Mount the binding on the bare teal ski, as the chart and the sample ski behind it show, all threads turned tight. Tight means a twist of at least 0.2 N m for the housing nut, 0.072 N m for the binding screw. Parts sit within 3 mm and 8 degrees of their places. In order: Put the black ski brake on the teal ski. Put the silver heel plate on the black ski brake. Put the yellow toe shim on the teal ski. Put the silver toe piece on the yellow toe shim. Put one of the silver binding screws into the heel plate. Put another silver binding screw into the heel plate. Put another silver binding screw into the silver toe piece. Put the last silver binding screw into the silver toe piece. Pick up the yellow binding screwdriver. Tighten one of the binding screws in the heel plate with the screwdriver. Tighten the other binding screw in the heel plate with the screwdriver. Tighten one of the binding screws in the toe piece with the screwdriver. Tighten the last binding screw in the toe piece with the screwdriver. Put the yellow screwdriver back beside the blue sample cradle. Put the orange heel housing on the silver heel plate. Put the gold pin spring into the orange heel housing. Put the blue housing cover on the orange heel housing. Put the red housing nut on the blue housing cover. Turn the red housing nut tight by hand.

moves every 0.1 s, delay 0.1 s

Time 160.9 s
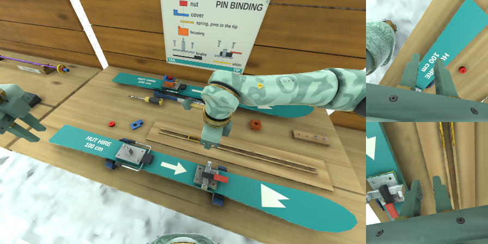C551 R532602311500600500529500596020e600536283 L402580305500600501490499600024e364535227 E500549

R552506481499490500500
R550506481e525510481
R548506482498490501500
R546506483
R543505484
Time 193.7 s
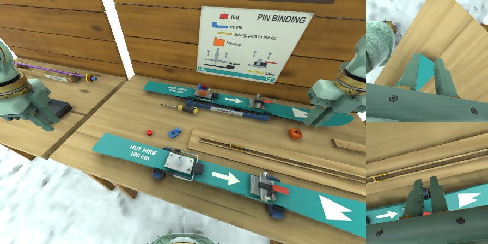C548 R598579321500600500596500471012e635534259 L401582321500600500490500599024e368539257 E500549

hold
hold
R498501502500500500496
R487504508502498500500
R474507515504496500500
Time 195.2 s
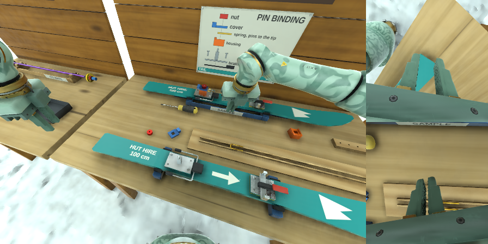C548 R539597358498597525600502500006e600544299 L401581321500600500490500599024e368539257 E500549

R449515533508492500500
R449515533508492500500
R451514531507493500500
R454513529507493500500
R465510522506495500500
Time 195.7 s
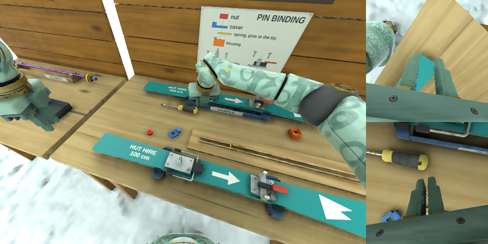C548 R514604373495594535599501513006e573550307 L401581321500600500490500599024e368539257 E500549

R478506514504496500500
R490502508503498500500
hold
hold
hold
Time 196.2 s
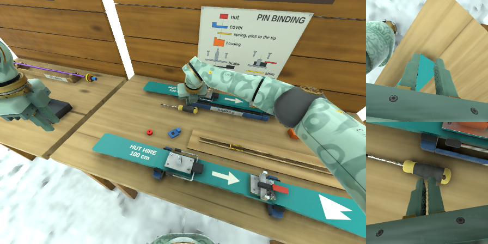C548 R508606377493592538599500516006e565551308 L401581321500600500490500599024e368539257 E500549

hold
hold
R501499500
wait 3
R513495492498500500500
R527491483496500499500
R540488475495500499500
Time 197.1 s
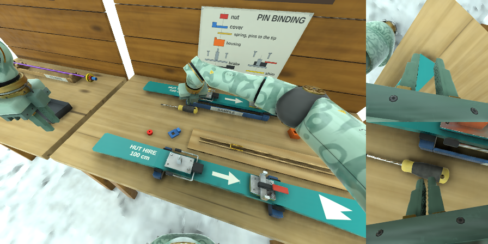C548 R514604374494593536599500516006e573549307 L401582321500600500490500599024e368539257 E500549

R548486470494500499500
R552484467493500499500
R552484466492500499500
R553484466492500499500
R553484467493500499500
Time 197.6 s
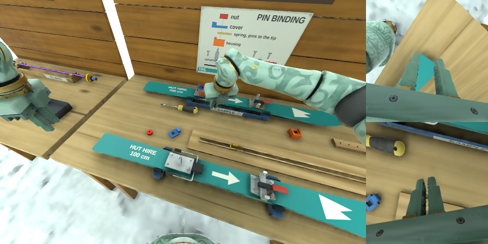C548 R538597359496596527599500516006e601543299 L401582321500600500490500599024e368539257 E500549

R552483467493500499500
R552483466492500499500
R552484466492500499500
R553484466492500499500
R553483466492500498500
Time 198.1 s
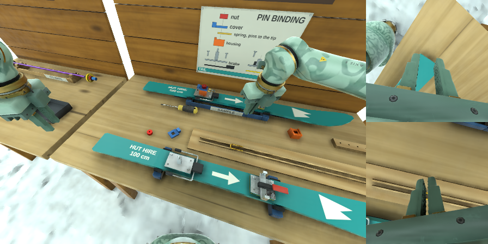C548 R570587339497599513599500516006e623536281 L401582321500600500490500599024e368539257 E500549

R552483467492500498500
R550484468493500499500
R546485470493500499500
R535489477494500499500
R523493485
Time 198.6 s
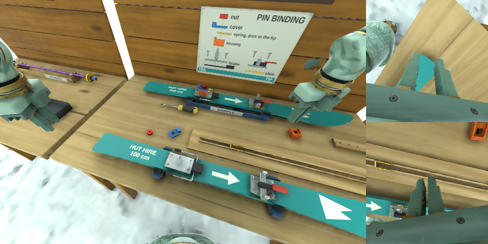C548 R595580324499600502599500517006e634533262 L401581321500600500490500599024e367539257 E500549

R512496492
hold
R500499499499500500500
hold
B500500499
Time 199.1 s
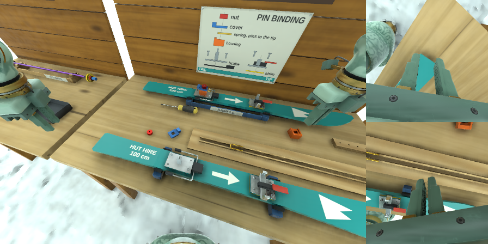C548 R598579322500600500599500517006e635533260 L401581321500600500490500599024e368539257 E500549

B498504489
B496511472
B495517456
R499499499 B494520447
B494519449
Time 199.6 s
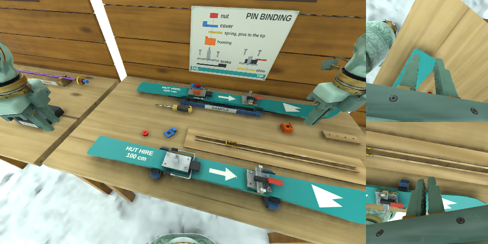C548 R598579322500600500599500517006e635533260 L401581321500600500490500599024e368539257 E500549

B495515459
B497509476
hold
hold
hold
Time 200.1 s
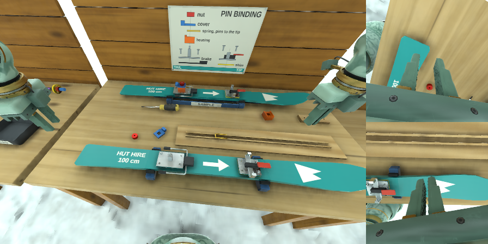C548 R598579322500600500599500517006e635533260 L401582321500600500490500599024e368539257 E500549

hold
hold
hold
hold
B500502495
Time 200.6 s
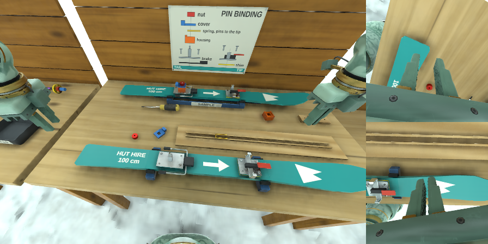C548 R598579322500600500599500517006e635533260 L401581321500600500490500599024e368539257 E500549

B502507481
B504513464
B505517451
B505518448
B505516453
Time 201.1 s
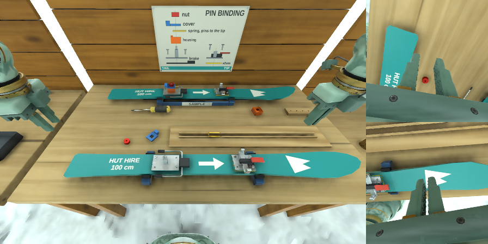C548 R598579322500600500599500517006e635533262 L401582321500600500490500599024e368539255 E500549

B503511467
hold
hold
hold
hold
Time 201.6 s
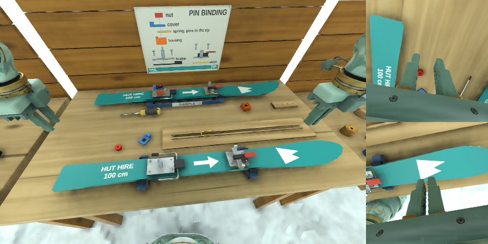C548 R598579322500600500599500517006e635533260 L401581321500600500490500599024e367539257 E500549

hold
hold
hold
B500502495
B501507481
B503513464
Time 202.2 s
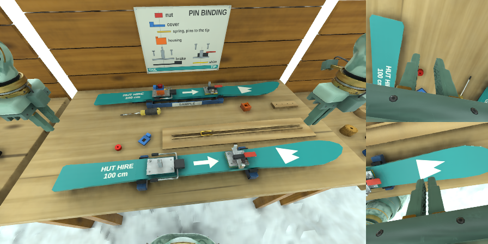C548 R598579322500600500599500517006e634533258 L401581321500600500490500599024e367539259 E500549

B504517451
B504518446
B504517451
B503513464
B501506483
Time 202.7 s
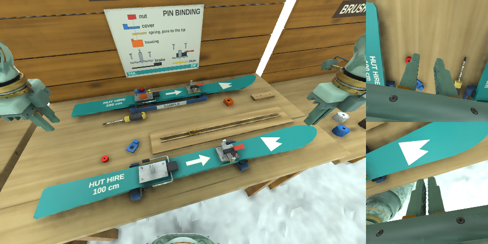C548 R598579322500600500599500517006e635533260 L401581321500600500490500599024e368539257 E500549

hold
hold
hold
hold
L506507509500499500510
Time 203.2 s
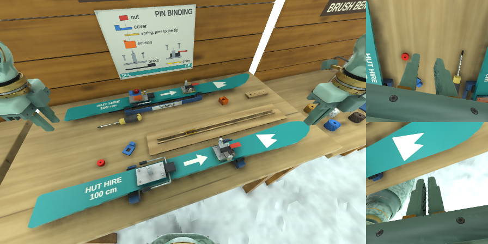C548 R598579322500600500599500517006e635533260 L401581321500600500490500599024e368539257 E500549

L513514518500497500500
L520522527500496500500
L524527533500495500500
L526529536500495500500
L527529537501494500500
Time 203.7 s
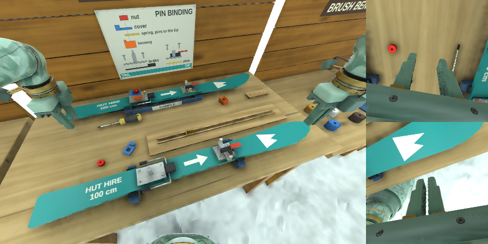C548 R598579322500600500599500517006e635533260 L410592334500600499483501599034e376546273 E500549

L527530537501494500500
L526530537501495500500
L524528535501495500500
L522525531501495500500
L517518523501496500500
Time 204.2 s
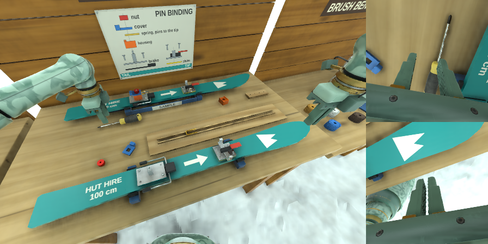C548 R598579322500600500599500517006e635532260 L425609356500600499472501596034e394554290 E500549

L511511515
L505505507502499500500
hold
hold
L511493504500500500474
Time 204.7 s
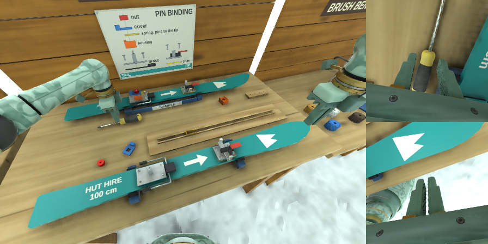C548 R598579322500600500599500517006e635533260 L428612360500600500470500595034e398556293 E500549

L523488509
L527490511500501500500
L523496509
L514506505
L506513502
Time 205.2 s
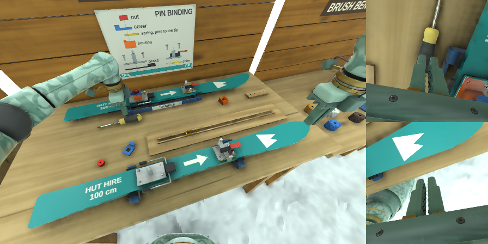C548 R598579322500600500599500517006e635533260 L439609364500600500471500596006e407555299 E500549

L502516500
L500515499
L499508499
hold
L500500500
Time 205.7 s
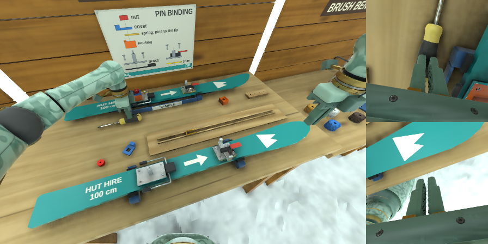C548 R598579322500600500599500517006e635533260 L440616365500600500471500596006e408558299 E500549

hold
hold
L500501499
L500503499
L500504499500501500500
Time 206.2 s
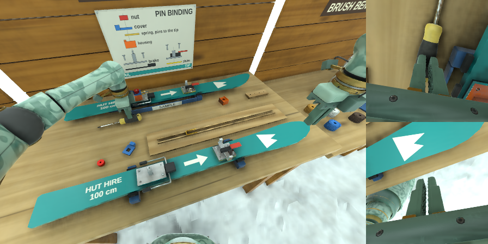C548 R598579322500600500599500517006e635533260 L440617365500600500471500596006e409558299 E500549

L500499499500500500500
hold
hold
hold
L500500500
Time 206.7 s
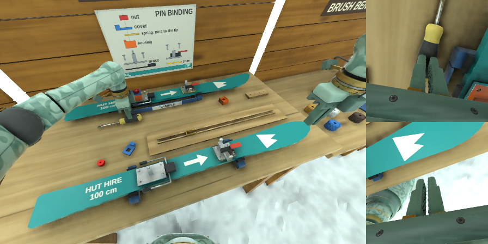C548 R598579322500600500599500517006e635533260 L440617365500600500471500596006e408558299 E500549

hold
hold
L500501500500501500500
L500502499
L501501496
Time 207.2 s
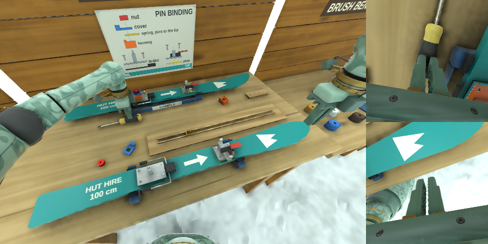C548 R598579322500600500599500517006e635533260 L440617365500600500471500596006e409558299 E500549

L501501494
L501502493
L502502492
hold
hold
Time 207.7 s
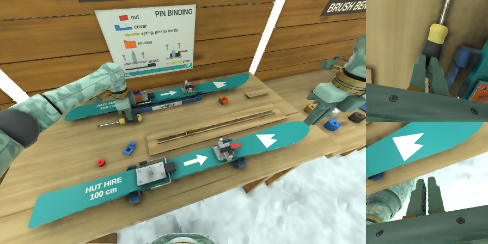C548 R598579322500600500599500517006e635533260 L441616363500600501471499596007e406558298 E500549

hold
L491497496
L484491493498500501539
L480492493
L480495494
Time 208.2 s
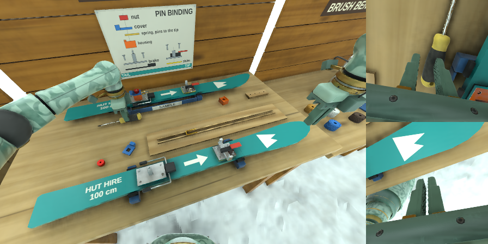C548 R598579322500600500599500517006e635533260 L436614360500600500471500596046e402557295 E500549

L488498496499500500500
L496499499
hold
hold
L497489500500501499488
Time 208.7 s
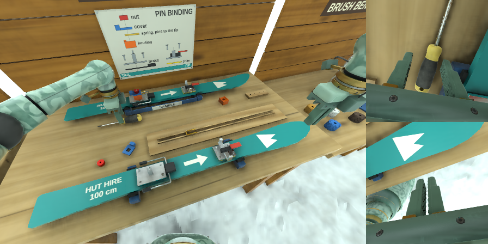C548 R598579322500600500599500517006e635533260 L433613360500600499471501596046e400557294 E500549

L493478502501502497500
L489472504502502496500
L487470504501503496500
L489476503501503496500
L493484502501502497500
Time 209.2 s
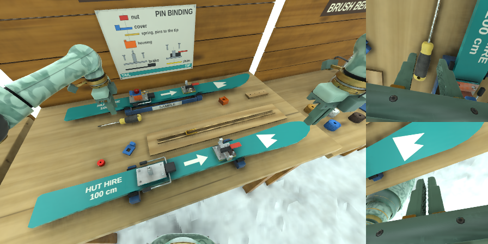C548 R598579322500600500599500517006e635533260 L427600361506600501476501597034e396551293 E500549

L497492501
L499497500
hold
hold
L503509500500500501500
L507519500499500503500
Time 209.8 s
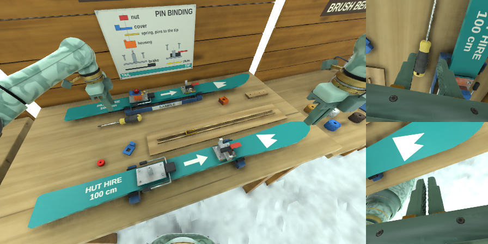C548 R598579322500600500599500517006e635533260 L426598362507600501477500597034e396551293 E500549

L510526500499500504500
L510527500499499504500
L508522500500499503500
L505514500500500503500
L503507500
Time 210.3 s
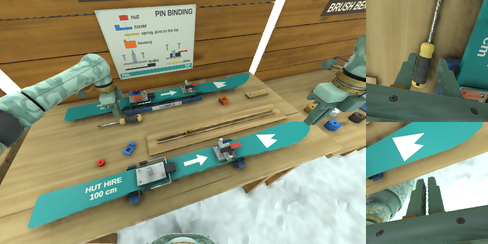C548 R598579322500600500599500517006e635533260 L431612362500600499476501597034e402556295 E500549

L501502499
hold
hold
L500508500
L500516500
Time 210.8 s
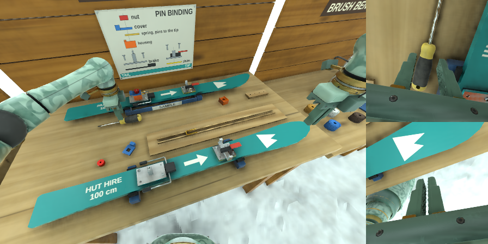C548 R598579322500600500599500517006e635533260 L432614362500600499476500597034e402557296 E500549

L499517499
L500514499
L500512499
L500510500
L500506500
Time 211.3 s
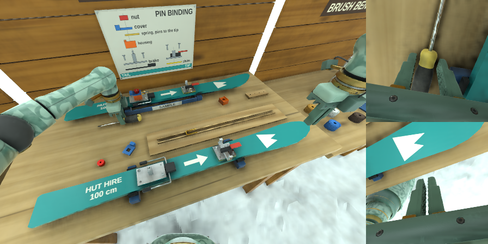C548 R598579322500600500599500517006e635533260 L431622362500600499476501597034e404561295 E500549

L500502499
hold
hold
L500500500
L500501500
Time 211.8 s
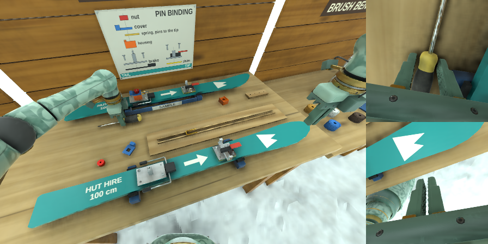C548 R598579322500600500599500517006e635533260 L431623362500600499476500597034e404561295 E500549

L500503500
L500504500
L500504500
L500504499
L500499499
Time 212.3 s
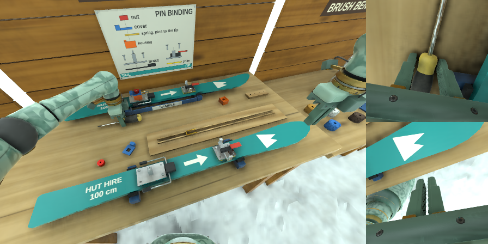C548 R598579322500600500599500517006e635533260 L431624362500600500476500597034e404562295 E500549

hold
hold
hold
hold
L500500500
hold
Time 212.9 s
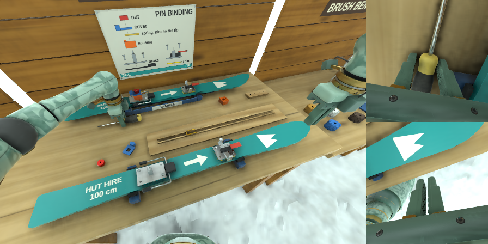C548 R598579322500600500599500517006e635533260 L432624362500600499476500597034e404562295 E500549

L500498499501500500500
L500497499501500500466
hold
L500499500
hold
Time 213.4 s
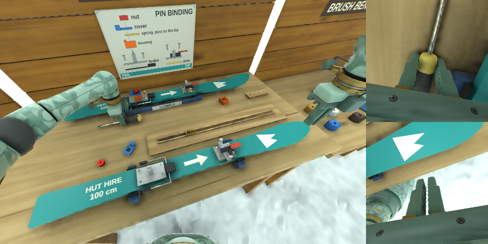C548 R598579322500600500599500517006e635533260 L431624362500600500476500597026e403562295 E500549

L500499500
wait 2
L500487500
L500475500
L500470499
R498498499499501500540 L500468499
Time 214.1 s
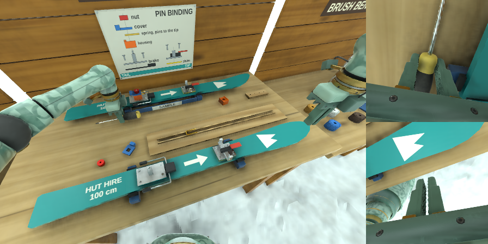C548 R598579322500600500599500517006e635533260 L432615362500600501476499597026e402558295 E500549

R486494500496508500540 L500458500
R472488501493517501532 L503451498500500498500
R458481501489524501500 L518454488501502493500
R448477500486530502500 L535461477502504488500
R444475500486533503500 L546469470502505484500
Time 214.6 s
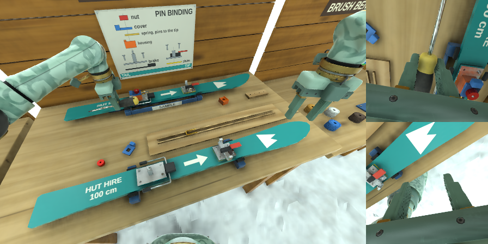C548 R581571322495599485598502481052e627529274 L440592357509600503479499598026e396549294 E500549

R444475500486533505500 L551474467502506482500
R443475501486533507500 L554476465502506481500
R444476501487533509500 L554477464502506481500
R443476501489534511500 L554476464502506481500
R443475501490534512500 L554476464501506481500
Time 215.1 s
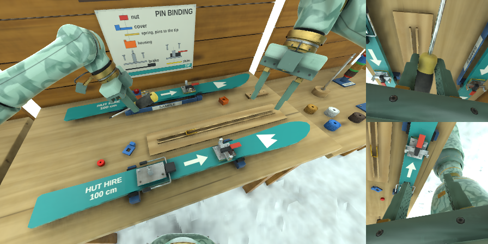C548 R549557323467590472567502426052e615534289 L468579338542591505490500599026e392550290 E500549

R443475501492534513500 L553477466500506481500
R443476501494534514500 L548479469500506482500
R445477501496533515500 L537483476501504486500
R448480501497530514500 L524489483501503491500
R456492501498521511500 L513494491500502495500
